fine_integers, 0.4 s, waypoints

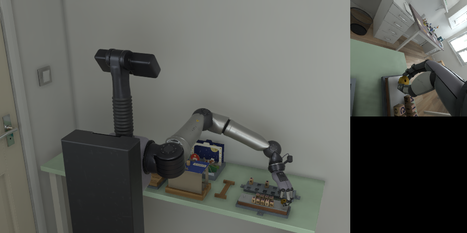R 299 -538 53, 0 0 -100, -80 -60 0, 19, tips 14 22 105, 20 53 106, 6 54 105, -8 36 47. Base. Camera -1073 -601 917, 87 32 -36, 34 -94 -1
29941,-53844,5301,-28078,14046,54,1908,1423,2216,10456,2027,5345,10553,558,5422,10478,-824,3643,4706,0,0,0

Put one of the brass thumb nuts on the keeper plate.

29953,-53853,4341,-28076,14049,42,450,1423,3416,10156,1904,4651,10358,541,4968,10309,-824,3651,4709,-13,-2,2
